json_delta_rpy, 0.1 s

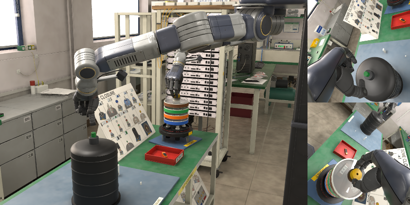R 480 -142 247, -1 -1 -100, 0 100 -1, 23, tips 14 28 124, 24 66 125, 6 65 125, -10 41 57, -21 41 51. L 510 509 279, 0 0 -100, -64 77 0, 30, tips 16 -16 107, 16 -78 107, 7 -44 74, -10 -40 66, -21 -39 59. Base. Camera -111 1341 611, 42 -87 -25, -90 -44 0

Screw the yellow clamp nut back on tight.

{"right": {"position": {"x": -0.2, "y": -0.4, "z": 0.0}, "rotation": {"roll": 0.0, "pitch": -0.1, "yaw": -8.3}, "grip": 0.08}, "left": {"position": {"x": -0.3, "y": -0.3, "z": 0.2}}}
